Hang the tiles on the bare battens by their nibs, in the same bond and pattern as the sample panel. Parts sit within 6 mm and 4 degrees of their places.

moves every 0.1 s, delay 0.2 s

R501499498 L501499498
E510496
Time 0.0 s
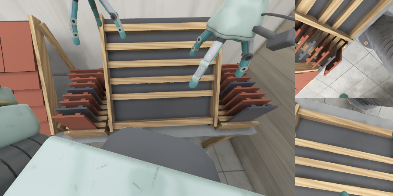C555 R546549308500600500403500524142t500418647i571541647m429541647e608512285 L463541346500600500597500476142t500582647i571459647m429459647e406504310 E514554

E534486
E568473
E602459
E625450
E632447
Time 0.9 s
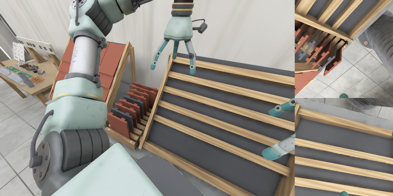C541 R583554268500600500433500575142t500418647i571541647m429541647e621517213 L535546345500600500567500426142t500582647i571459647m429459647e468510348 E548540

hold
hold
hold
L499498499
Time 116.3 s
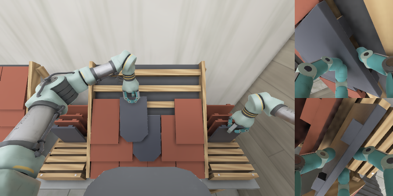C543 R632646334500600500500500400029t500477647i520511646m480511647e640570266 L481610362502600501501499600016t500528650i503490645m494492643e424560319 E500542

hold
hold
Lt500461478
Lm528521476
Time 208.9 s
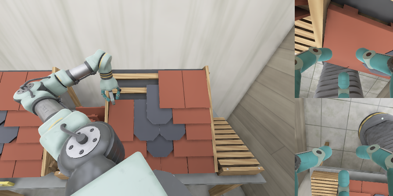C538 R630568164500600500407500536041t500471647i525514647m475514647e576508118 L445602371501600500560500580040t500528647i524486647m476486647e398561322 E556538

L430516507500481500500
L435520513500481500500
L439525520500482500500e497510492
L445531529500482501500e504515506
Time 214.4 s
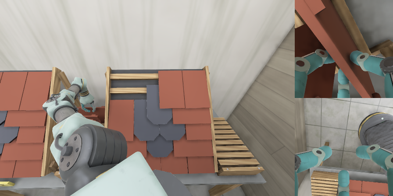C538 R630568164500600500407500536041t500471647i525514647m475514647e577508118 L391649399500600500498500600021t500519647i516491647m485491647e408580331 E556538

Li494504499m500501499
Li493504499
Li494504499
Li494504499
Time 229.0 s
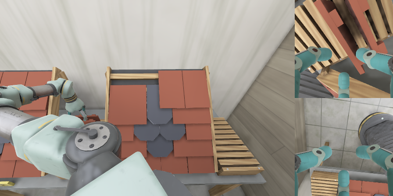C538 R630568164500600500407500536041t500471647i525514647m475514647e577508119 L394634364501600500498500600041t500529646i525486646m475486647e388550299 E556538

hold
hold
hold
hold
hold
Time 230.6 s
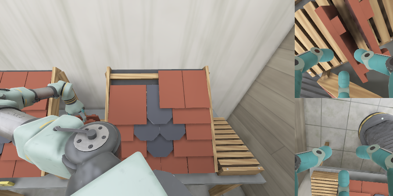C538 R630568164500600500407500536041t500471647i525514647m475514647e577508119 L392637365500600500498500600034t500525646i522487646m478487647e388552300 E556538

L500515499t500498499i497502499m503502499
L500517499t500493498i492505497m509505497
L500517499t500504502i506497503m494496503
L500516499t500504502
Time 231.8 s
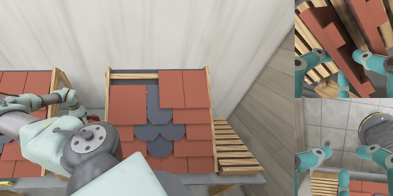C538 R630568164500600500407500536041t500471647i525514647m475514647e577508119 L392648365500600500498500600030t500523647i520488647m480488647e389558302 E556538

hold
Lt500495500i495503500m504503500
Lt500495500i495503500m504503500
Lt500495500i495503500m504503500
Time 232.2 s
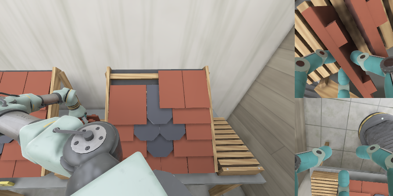C538 R630568164500600500407500536041t500471647i525514647m475514647e577508119 L392648365500600500498500600021t500518647i516491647m484491647e389558302 E556538

Lt500501500i494503500m505503500
Lt500501499i494504499m500500499
Li493505499
Li494505499
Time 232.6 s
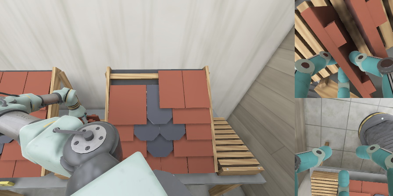C538 R630568164500600500407500536041t500471647i525514647m475514647e577508119 L392648365500600500498500600015t500518647i512492648m487492647e389558302 E556538

Li497503498m501500500
L500499499t500488495i486509490m514508493
Lt500477488i474516478m526515482
Lt500471483i469520470m530518475
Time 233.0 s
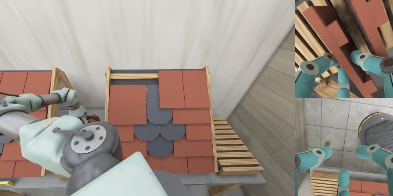C538 R630568164500600500407500536041t500471647i525514647m475514647e577508119 L392648365500600500498500600010t500518647i506494647m490493645e389558302 E556538

Lm525516478
L500497499t500473483i472520472m526516477
L500495499
L501492499e499498498
L501487500e499497496
L501480500
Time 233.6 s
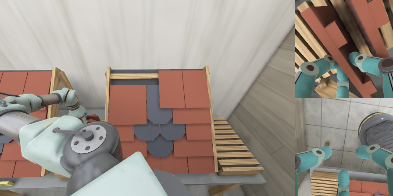C538 R630568164500600500407500536041t500471647i525514647m475514647e577508118 L392648365500600500498500600005t500516646i504495645m494494643e389558301 E556538

L500473499
L500466498
L500460498
L501454498
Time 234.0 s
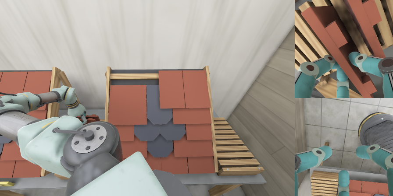C539 R631568164500600500407500536041t500471647i525514647m475514647e577508118 L392644365500600500498500600005t500516646i504495645m494494643e389557300 E556538

L501448499
L501439499e501470492
L500434498e502468492
L500431498e504465493
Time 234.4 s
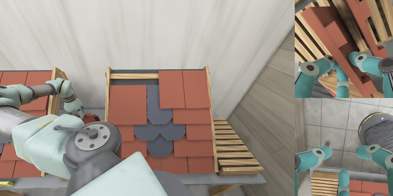C539 R631568164500600500407500536041t500471647i525514647m475514647e577508118 L392632365500600500498500600005t500516646i504495645m494494643e389549299 E556538

L500430498
L501428498
L501425499i473521472
L502422499i471520471
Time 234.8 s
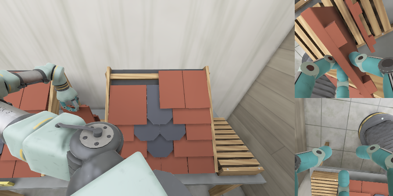C539 R631568164500600500407500536041t500471647i525514647m475514647e577508118 L392612365500600500498500600005t500516646i504495645m494494643e390539296 E556538

L502421499
L506422499e516460499
L510425498500500500500e518461500
L518430499499500500500e519464502
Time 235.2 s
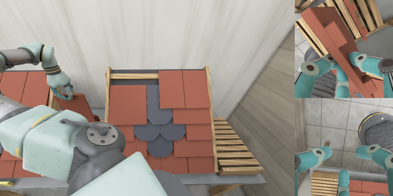C539 R631568164500600500407500536041t500471647i525514647m475514647e577508118 L392586365500600500498500600005t500516646i504495645m494494643e395522294 E556538

L526435499e522463504
L535440500498500500500e524464506
L544445500498500499500e525465507
L551451501497500499500e523473512
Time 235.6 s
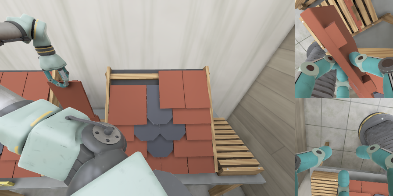C539 R631568164500600500407500536041t500471647i525514647m475514647e577508118 L398569365500600499498501600005t500516646i504495645m494494643e399514295 E556538

L558457503497500499500e517484517
L563463506496500500500e516491524
L566468510496500500500e519491529
L568472513496500500500e526487533
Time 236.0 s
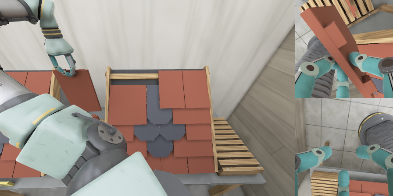C538 R630568164500600500407500536041t500471647i525514647m475514647e577508118 L413555366500600496498504600005t500516646i504495645m494494643e406505298 E556538

L568475516496500500500e532484535
L567479519496500499500e536485537
L564484521e537488538
L557488521497500499500e536492536
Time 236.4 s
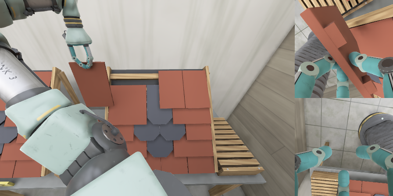C539 R630568164500600500407500536041t500471647i525514647m475514647e577508118 L436547371499600491498509600005t500516646i504495645m494495643e415500311 E556538

L550492519e534495533
L540494516498500499500e530496528
L532496513498500499500e525498523
L523497510e520498518
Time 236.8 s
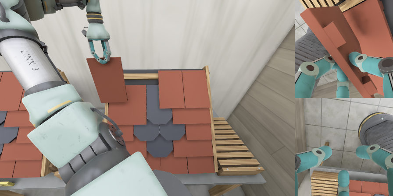C539 R630568164500600500407500536041t500471647i525514647m475514647e576508118 L453545378500599488498512599005t500516646i504494645m494494643e425498321 E556538

L515498506e514500513
L509499503e509500508
Le506500504
hold
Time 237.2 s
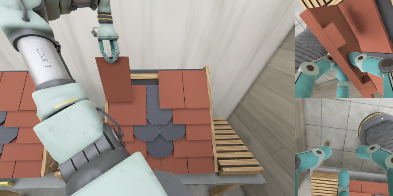C539 R630568164500600500407500536041t500471647i525514647m475514647e576508117 L459546381500599486498514599005t500516646i504494645m494494643e430499326 E556538

L500495498
hold
hold
hold
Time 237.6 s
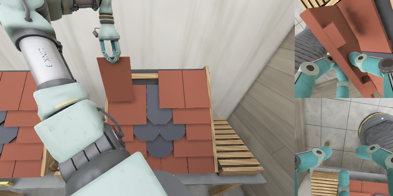C539 R630568164500600500407500536041t500471647i525514647m475514647e576508118 L460546382500599486498514599005t500516646i504495645m494494643e430499326 E556538

hold
hold
L500495495
hold
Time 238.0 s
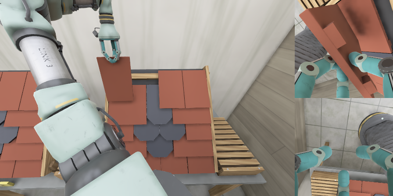C539 R630568164500600500407500536041t500471647i525514647m475514647e576508118 L460546382500599487498513599005t500516646i504495645m494494643e430499326 E556538

Lt500474484i470520470
hold
hold
L499497497i471520471
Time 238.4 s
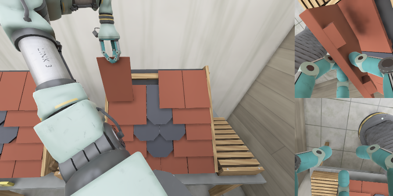C539 R630568164500600500407500536041t500471647i525514647m475514647e576508118 L460546381500599487498513599005t500516646i504494645m494495643e430499326 E556538

L499501498
L499507498
L499513499
L499517504
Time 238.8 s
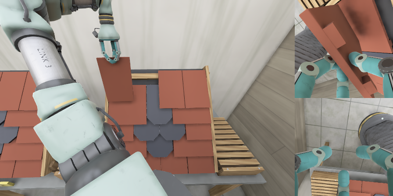C539 R630568164500600500407500536041t500471647i525514647m475514647e576508118 L459547381500599487498513599005t500516646i504494645m494495643e429499326 E556538

L499518510502500500500
L499515519504499500500
L499512526505500500500
L498511532506500500500
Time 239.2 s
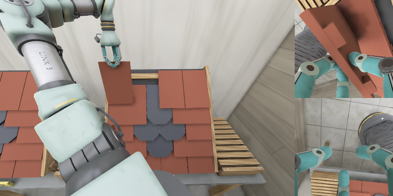C539 R630568164500600500407500536041t500471647i525514647m475514647e576508118 L459554384500599488498512599005t500516646i504495645m494494643e428503329 E556538

L498512535507500500500
L497515537508500500500
L497517537509500500500t500471482m525516478
L496518536509500500500i472520472
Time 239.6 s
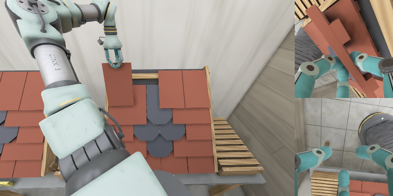C539 R630568164500600500407500536041t500471647i525514647m475514647e576508118 L459557394500600492498508600006t500518647i503495645m494495643e430506334 E556538

L497518534510500500500
L497518531509500500500
L497519529t500468480
L497519527507500500500
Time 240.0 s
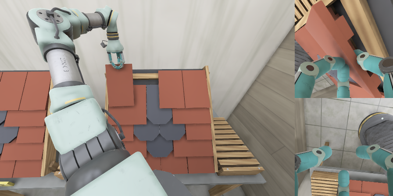C539 R630568164500600500407500536041t500471647i525514647m475514647e576508118 L458564405501600499498501600008t500521648i503494644m494495642e432511339 E556538

L497519525
L497518522
L498516519
L498513514507500501500
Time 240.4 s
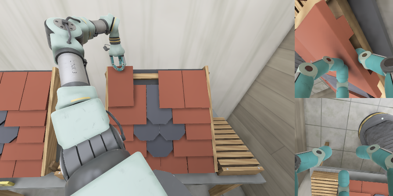C538 R630568164500600500407500536041t500471647i525514647m475514647e576508118 L458571413501600500498500600013t500525650i502492644m493493642e437517346 E556538

L498510510
L498506506
L499503504
L499500503
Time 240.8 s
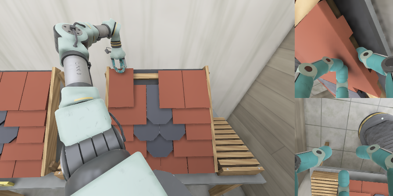C539 R630568164500600500407500536041t500471647i525514647m475514647e576508118 L458575416501600501499499600015t500527650i502491644m493493642e438520348 E556538

L499499503
hold
hold
hold
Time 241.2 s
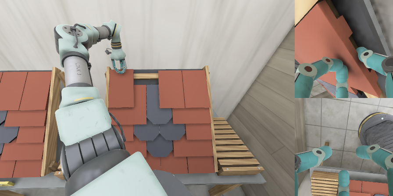C538 R630568164500600500407500536041t500471647i525514647m475514647e576508118 L458576417501600502499498600016t500528650i502491644m493492642e438521348 E556538

hold
L499498502504499500500t500464480i475519478m523517482
Lt500477489i492509492m508508494
Lt500494495i512497501m490498502
L499498501t500501497i520493503m483494505
Lt500502497i520493503m481493505
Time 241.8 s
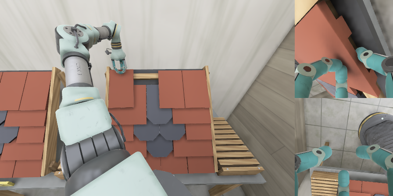C538 R630568164500600500407500536041t500471647i525514647m475514647e576508118 L457577417501600501498499600017t500527650i503489644m493491642e438521349 E556538

Lt500504499i514498502m487495503
Lt500502500m496499501
Li502502500m500501500
L500497498
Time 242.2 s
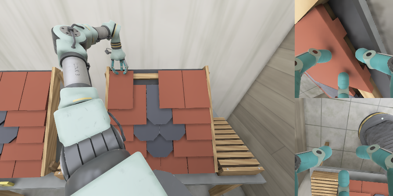C539 R630568164500600500407500536041t500471647i525514647m475514647e576508118 L457576418501600505498495600042t500528646i524485647m474485647e436521348 E556538

L500494498
L499488495
L497483491
L492480485
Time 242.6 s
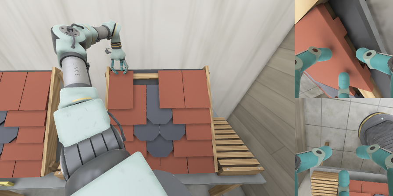C539 R630568164500600500407500536041t500471647i525514647m475514647e576508118 L458575417501600505498495600041t500529647i525486647m475486647e436520347 E556538

L487480479
L480485472
L473494466
L465505461499500500500e457503470
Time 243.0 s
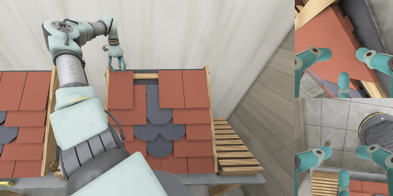C539 R630568164500600500407500536041t500471647i525514647m475514647e576508118 L455570414501600505498495600041t500529647i525486647m475486647e434517344 E556538

L459516458
L455526457
L454532459
L454537462498500501500
